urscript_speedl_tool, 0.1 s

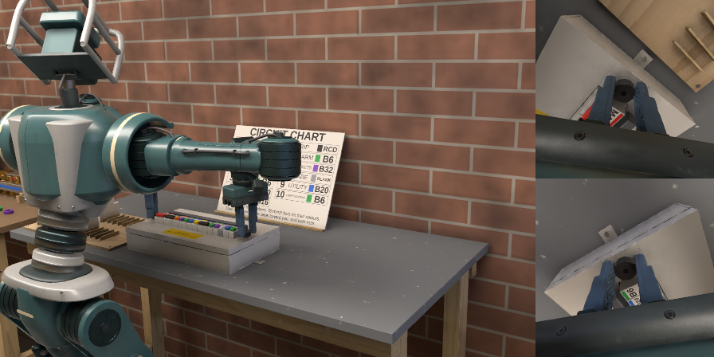R -69 487 1521, 0 100 0, -79 0 -61, 25. L -349 489 1720, 0 100 0, 14 0 99, 23. Base. Camera 569, -1 23 97, 100 3 0

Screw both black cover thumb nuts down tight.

speedl(in_tool([0.004, 0.009, 0.000, 0.02, 0.00, 1.34]), a=5) # right
rq_move(163) # right
speedl(in_tool([-0.005, 0.014, 0.000, 0.02, 0.01, 1.95]), a=5) # left
rq_move(214) # left
set_base([0.000, 0.000, 0.00])
